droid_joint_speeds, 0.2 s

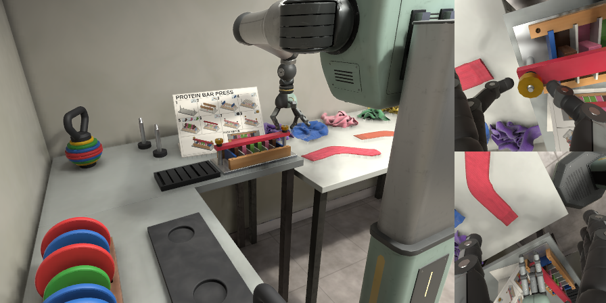R joints 124 54 -125 129 -73 10 10, 419 -272 261, 1 0 -100, -87 49 0, 126, tips 0 -76 145, 23 74 147, 0 74 147, -23 74 147. L joints 91 -3 -111 71 -70 7 56, 541 -54 127, 0 0 -100, 33 94 0, 43, tips 0 31 145, 23 -97 134, 0 -29 146, -23 -103 129. Torso joints 901. Base. Camera -487 682 548, 84 -37 -39, -42 -91 -4

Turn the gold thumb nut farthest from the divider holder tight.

[0.02, 0.00, 0.01, 0.00, -0.01, 0.02, 0.00, 0.00, 0.000, 0.000, 0.000, 0.000, 0.000, 0.000, 0.000, 0.000, 0.000, 0.000, 0.000, 0.000, -0.01, 0.00, 0.07, -0.03, -0.07, -0.02, 1.79, 0.77, 0.000, -0.035, 0.000, 0.000, 0.000, 0.000, 0.000, 0.040, -0.003, 0.000, 0.000, 0.000, -0.010, 0.000, 0.000, 0.00]
